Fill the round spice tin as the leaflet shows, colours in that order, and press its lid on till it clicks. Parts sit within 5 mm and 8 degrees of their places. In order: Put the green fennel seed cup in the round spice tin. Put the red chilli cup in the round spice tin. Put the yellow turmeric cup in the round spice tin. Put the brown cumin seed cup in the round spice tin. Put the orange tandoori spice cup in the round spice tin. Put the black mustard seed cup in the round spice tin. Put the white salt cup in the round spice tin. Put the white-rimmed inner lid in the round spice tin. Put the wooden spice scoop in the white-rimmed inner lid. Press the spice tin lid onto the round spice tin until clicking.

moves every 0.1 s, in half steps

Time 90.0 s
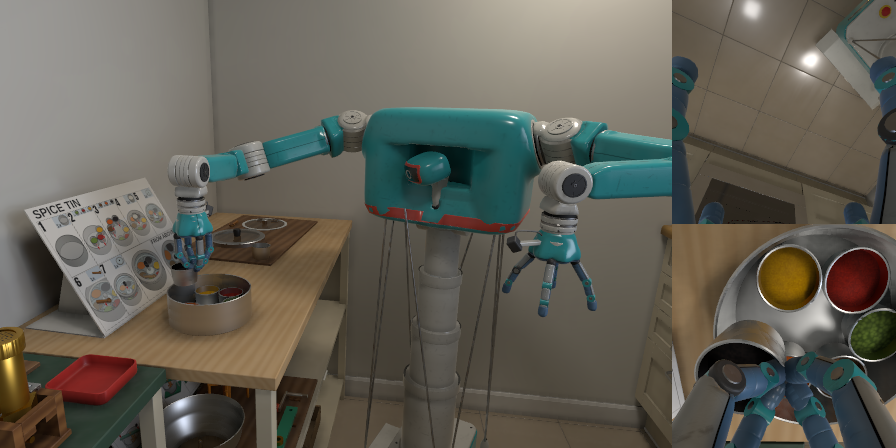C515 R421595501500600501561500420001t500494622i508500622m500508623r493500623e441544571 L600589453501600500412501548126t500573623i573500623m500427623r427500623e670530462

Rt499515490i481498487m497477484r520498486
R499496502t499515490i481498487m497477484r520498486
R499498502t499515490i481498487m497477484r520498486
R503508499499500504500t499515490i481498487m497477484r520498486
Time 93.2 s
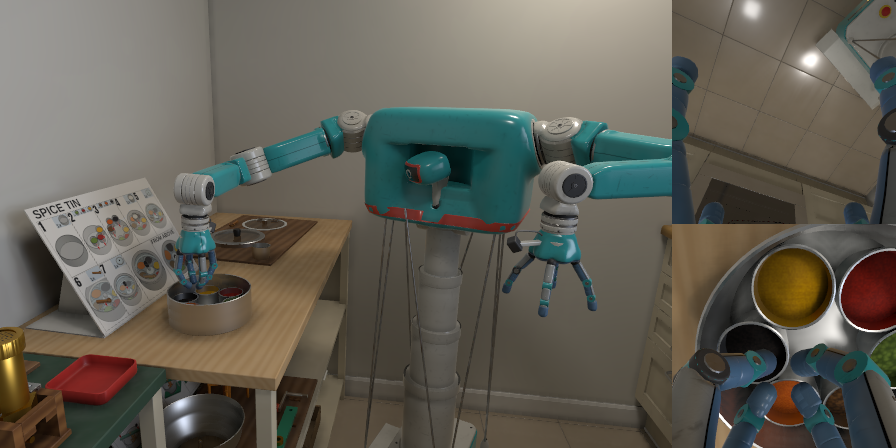C515 R421605501497600499560501420019t500484623i515500622m500516623r484500623e441548573 L600589453501600500412501548126t500573623i573500623m500427623r427500623e670529462

R516442554501498498500t500475500i525500500m500525500r475500500
R523468577503496497500i519500500r481500500
R527490591503496497500i512500500
R528502593501496496500t500497500
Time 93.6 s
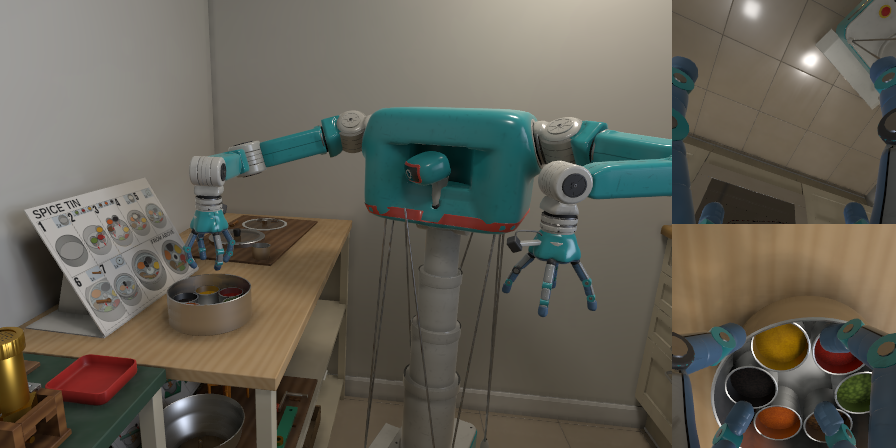C515 R427598519498600500562501422067t500460623i539500623m500540623r460500623e436545589 L600589453501600500412501548126t500573623i573500623m500427623r427500623e670530462

R529512592501494496500
R528520587501496496500
R522526568501498496500
R514526547
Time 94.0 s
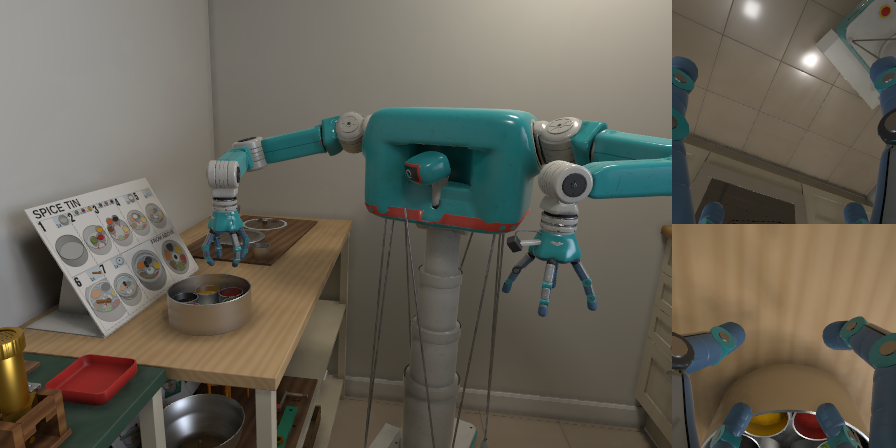C515 R432603535500600500564500423068t500459623i541500623m500541623r459500623e435544606 L600589453501600500412501548126t500573623i573500623m500427623r427500623e670529462

R507516523
R504506508
hold
hold
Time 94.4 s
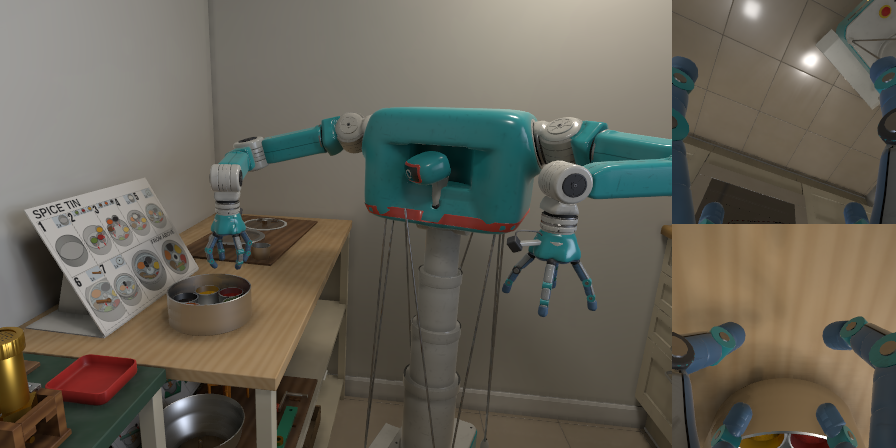C515 R432604537501600500564500423068t500459623i541500623m500541623r459500623e436544609 L600589453501600500412501548126t500573623i573500623m500427623r427500623e670529462

B500500499
B497500491
B491500476
R502496507 L501496504 B485500460
